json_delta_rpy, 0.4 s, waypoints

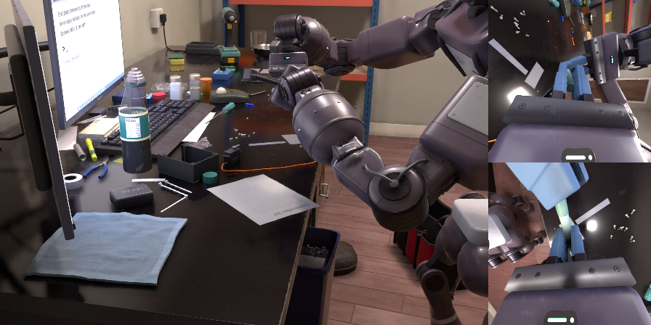R 679 -111 881, 2 46 -89, 98 -18 -7, 10. L 697 -48 909, 20 -94 -27, -44 -33 83, 12. Camera 742 1308 1247, 3 -93 -37, -100 -3 0

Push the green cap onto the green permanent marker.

{"right": {"position": {"x": -0.1, "y": -7.2, "z": -3.0}, "rotation": {"roll": -0.4, "pitch": 0.0, "yaw": -0.3}, "grip": 0.00}, "left": {"position": {"x": -1.3, "y": -3.4, "z": -1.7}, "rotation": {"roll": -0.1, "pitch": 0.2, "yaw": -0.3}, "grip": 0.00}}
